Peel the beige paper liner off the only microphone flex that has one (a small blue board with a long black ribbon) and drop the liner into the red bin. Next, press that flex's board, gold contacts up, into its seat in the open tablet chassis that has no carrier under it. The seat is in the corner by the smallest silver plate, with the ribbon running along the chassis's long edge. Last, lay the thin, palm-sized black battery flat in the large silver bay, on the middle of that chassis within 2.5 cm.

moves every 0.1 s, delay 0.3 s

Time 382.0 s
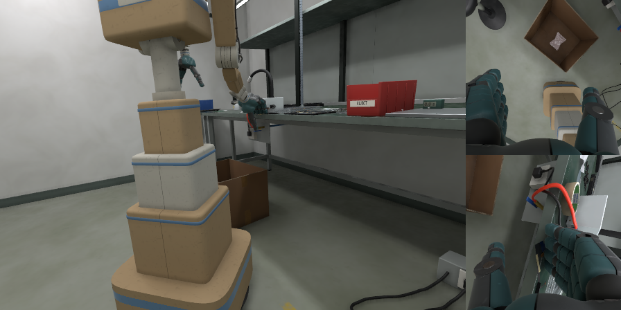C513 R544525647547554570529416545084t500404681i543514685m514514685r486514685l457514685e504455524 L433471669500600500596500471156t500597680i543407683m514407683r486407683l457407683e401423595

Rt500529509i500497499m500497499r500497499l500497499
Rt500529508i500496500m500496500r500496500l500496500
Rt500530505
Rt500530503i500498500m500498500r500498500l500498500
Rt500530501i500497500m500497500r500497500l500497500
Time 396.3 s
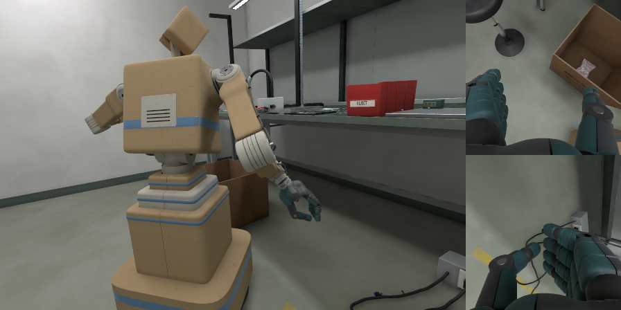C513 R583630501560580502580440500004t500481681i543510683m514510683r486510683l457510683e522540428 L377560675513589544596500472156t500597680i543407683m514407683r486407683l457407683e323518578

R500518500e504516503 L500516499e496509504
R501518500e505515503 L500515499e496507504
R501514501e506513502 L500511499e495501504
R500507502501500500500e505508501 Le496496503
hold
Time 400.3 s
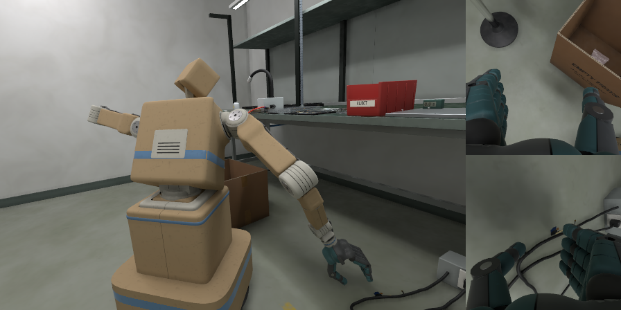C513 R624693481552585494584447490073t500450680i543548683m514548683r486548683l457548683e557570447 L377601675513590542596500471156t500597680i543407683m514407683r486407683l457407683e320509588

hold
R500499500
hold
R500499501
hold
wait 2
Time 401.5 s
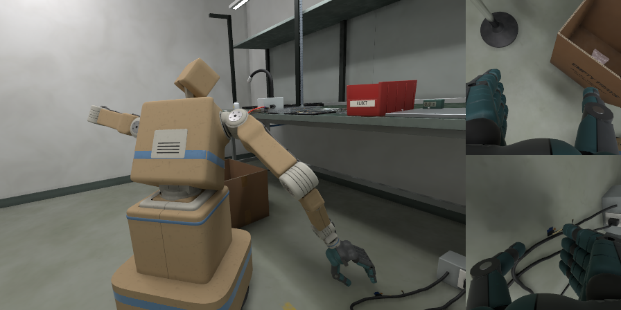C513 R629694481554584493583445489070t500451680i543546683m514546683r486546683l457546683e557572449 L377601675513590542596500471156t500597680i543407683m514407683r486407683l457407683e320509588

R534502498499505495500t500512500i500488500m500488500r500488500l500488500
R533503498499505495500t500513500i500488500m500488500r500488500l500488500
R531503499498505495500t500513500i500490500m500490500r500490500l500490500
R525505499499504496500t500506500i500495500m500495500r500495500l500495500
R519507499499502497500t500506500i500496500m500496500r500496500l500496500
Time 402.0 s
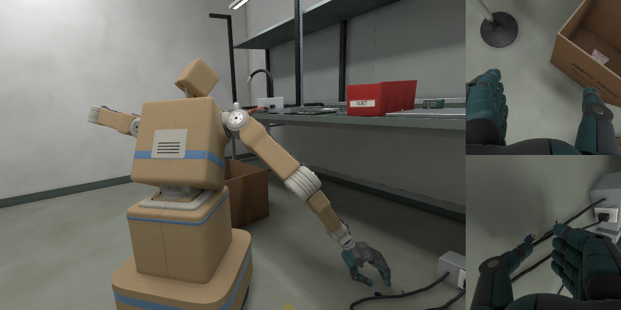C513 R646696480559580486578439482039t500465681i543529684m514529684r486529684l457529684e564579460 L377601675513590542596500471156t500597680i543407683m514407683r486407683l457407683e320509588

R512509498t500503499i500499500m500499500r500499500l500499500
R508509500t500509497i500496499m500496499r500496499l500496499
R505510499t500502499i500499500m500499500r500499500l500499500
R504510499t500507498i500497499m500497499r500497499l500497499
R502506499t500499501i500501500m500501500r500501500l500501500
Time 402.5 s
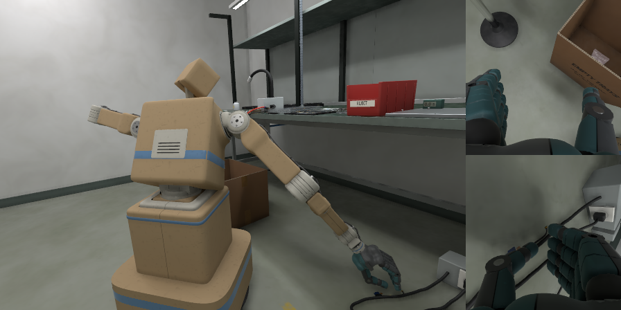C513 R659701480562576482573435479018t500476680i543520683m514520683r486520683l457520683e567587474 L377601675513590542596500471156t500597680i543407683m514407683r486407683l457407683e320509588

hold
L497497497
R500498500
hold
R500499500501501501500
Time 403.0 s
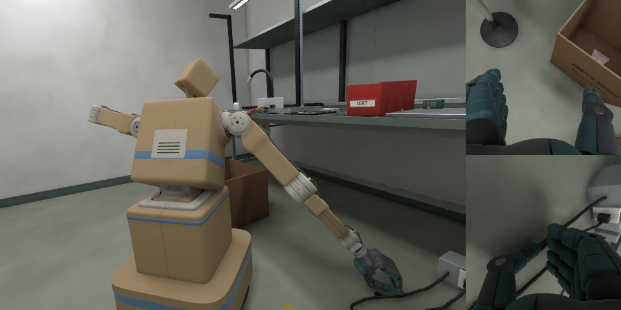C513 R661705479563576482573435479013t500479680i543519683m514519683r486519683l457519683e567591482 L377601675513590542596500471156t500597680i543407683m514407683r486407683l457407683e320509588

R500501499502503505500
R501503498503504508500
R501502500503503507500
R500500501501501503500
hold
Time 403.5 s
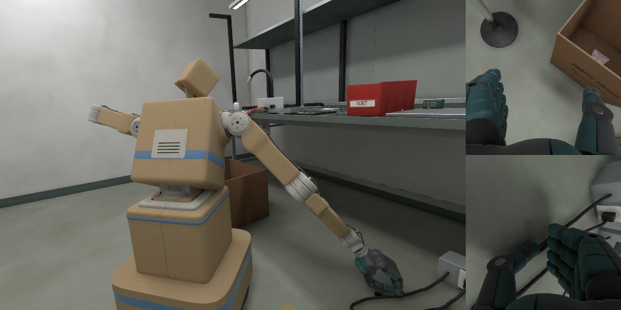C513 R661706479558579481575439476015t500479680i543519683m514519683r486519683l457519683e568591484 L377601675513590542596500471156t500597680i543407683m514407683r486407683l457407683e320508588

R499498499
hold
hold
R499497500
hold
R500497500
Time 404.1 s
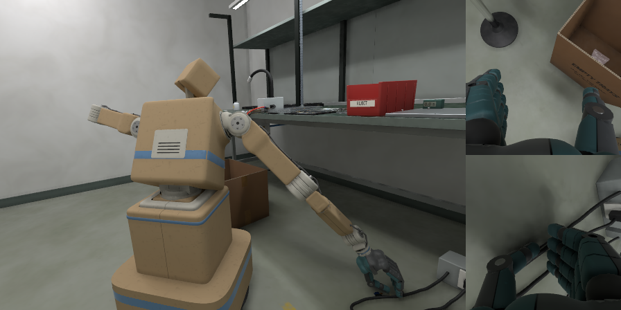C513 R661707479554582481577443474015t500479680i543519683m514519683r486519683l457519683e570591488 L377601675513590542596500471156t500597680i543407683m514407683r486407683l457407683e320508588

R500497501
R500497500
hold
R500499500
R500500500
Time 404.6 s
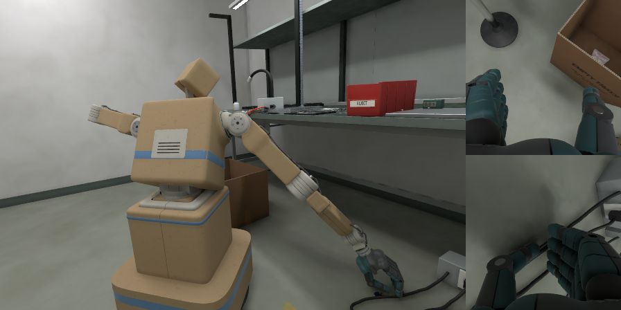C513 R661706479554582481578443474015t500479680i543519683m514519683r486519683l457519683e570591487 L377601675513590542596500471156t500597680i543407683m514407683r486407683l457407683e320508588

R499501500
R499501500
R499501500
R500498500
R500497500
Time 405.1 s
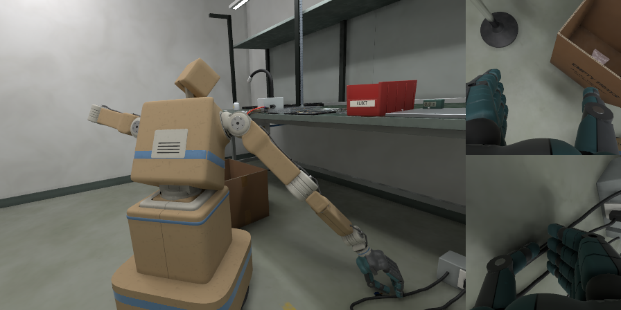C513 R661707479554582482577443474014t500479680i543519683m514519683r486519683l457519683e570591488 L377601675513590542596500471156t500597680i543407683m514407683r486407683l457407683e320508588

hold
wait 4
R499499500
hold
hold
R496499500
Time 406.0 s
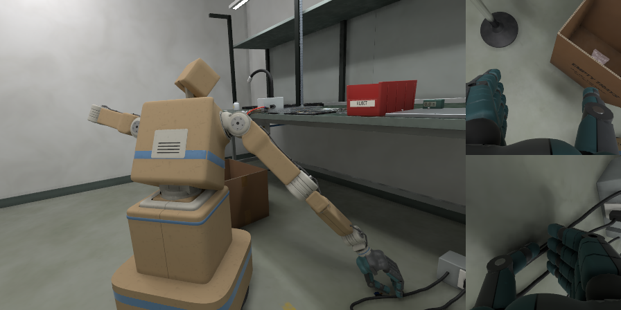C513 R661707479554582481577443474014t500479680i543519683m514519683r486519683l457519683e570591489 L377601675513590542596500471156t500597680i543407683m514407683r486407683l457407683e320508588

R493499501
R491499501t500498501
R489499501
R488499501
R487499502t500497501
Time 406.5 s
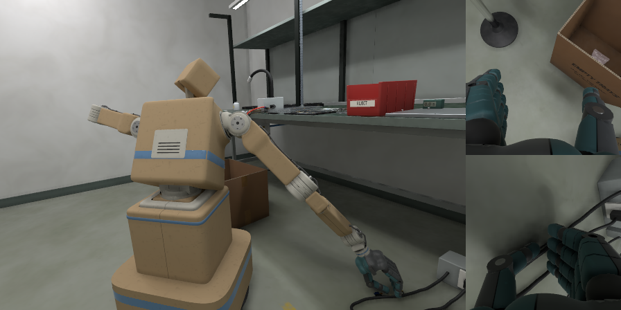C513 R660707479554582481577443474014t500479680i543519683m514519683r486519683l457519683e569591486 L377601675513590542596500471156t500597680i543407683m514407683r486407683l457407683e320508588

R486499502
R485499501t500496501
R485499502
R485499502
R484499502
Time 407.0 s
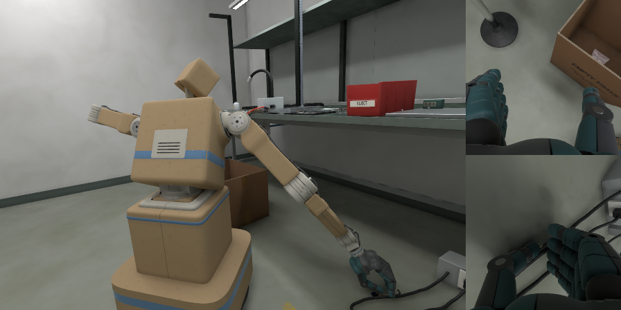C513 R653707480555582481577442474014t500480680i543519683m514519683r486519683l457519683e566590478 L377601675513590542596500471156t500597680i543407683m514407683r486407683l457407683e320508588

R483499502
R484499502t500496501
R487499502
R493499501t500496501
Rt500496501
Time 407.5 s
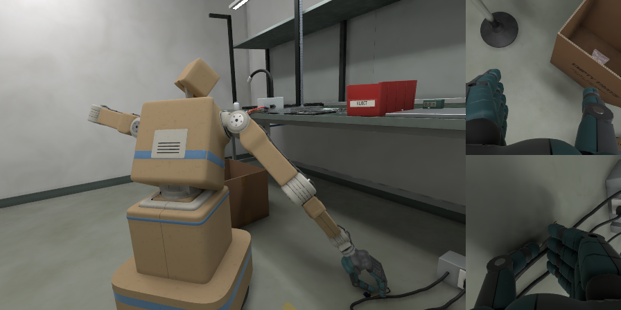C513 R645707481555582481577442474015t500479680i543519683m514519683r486519683l457519683e562588470 L377601675513590542596500471156t500597680i543407683m514407683r486407683l457407683e320508588

Rt500497501
Rt500497501
Rt500497502
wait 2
R495500500
R491500501500499500500
R486500501501497501500
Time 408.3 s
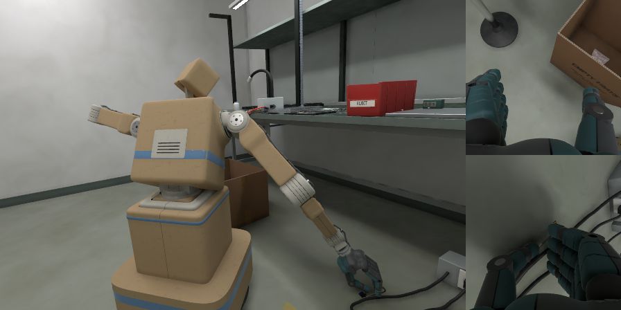C513 R641707481555582482577442474015t500478681i543519683m514519683r486519683l457519683e561588468 L377601675513590542596500471156t500597680i543407683m514407683r486407683l457407683e320508588

R483500502501497501500
R481500503500497501500t500496501
R480500504501496502500
R478500503501496502500
R477500503500496502500
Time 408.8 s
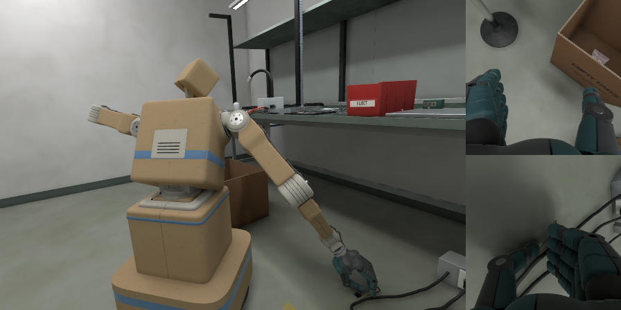C513 R635707482554582484579443476015t500478681i543519683m514519683r486519683l457519683e558587464 L377601675513590542596500471156t500597680i543407683m514407683r486407683l457407683e320508588

R477500504500496502500
R477500504501496502500t500496500
R477500503501495501500
R477500503501495501500
R477500504501496502500
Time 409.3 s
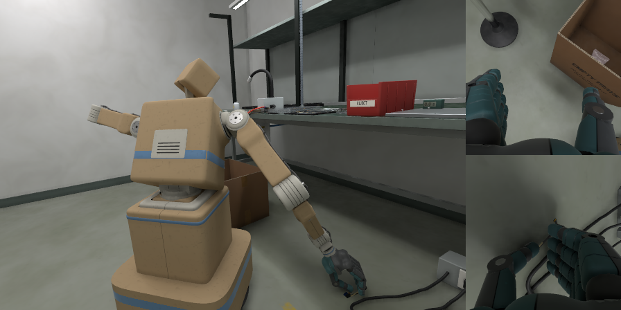C513 R624707483553584487582445482015t500478681i543519683m514519683r486519683l457519683e553586457 L377601675513590542596500471156t500597680i543407683m514407683r486407683l457407683e320508588

R477500504501496502500
R477500503500496502500t500498500
R477500503500496502500
R479499503501496502500
R481499503501496501500t500499501
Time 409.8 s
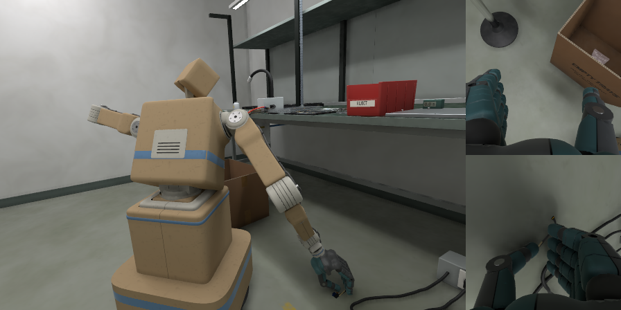C513 R610707485552585493585448489016t500477680i543519683m514519683r486519683l457519683e545584452 L377601675513590542596500471156t500597680i543407683m514407683r486407683l457407683e320508588

R486500502500497501500
R490500502t500501500
R494500501
R498499500t500501500
hold
